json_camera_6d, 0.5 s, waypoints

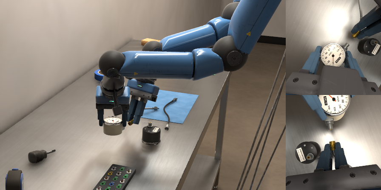R -31 78 1515, -29 96 -2, -88 -26 41, 13. L -90 77 1433, -4 72 70, 100 2 4, 59. Camera 665, 4 -94 -35
{"right": {"position": [-0.031, 0.078, 1.515], "rotation": [-0.384, -0.136, -0.913, -0.877, -0.256, 0.406], "gripper": 0.013}, "left": {"position": [-0.090, 0.077, 1.433], "rotation": [-0.011, -0.697, 0.717, 0.999, 0.023, 0.037], "gripper": 0.059}}

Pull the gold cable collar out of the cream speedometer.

{"right": {"position": [-0.034, 0.110, 1.530], "rotation": [-0.399, -0.113, -0.910, -0.880, -0.230, 0.415], "gripper": 0.000}, "left": {"position": [-0.092, 0.115, 1.448], "rotation": [-0.010, -0.696, 0.718, 0.999, 0.025, 0.039], "gripper": 0.049}}
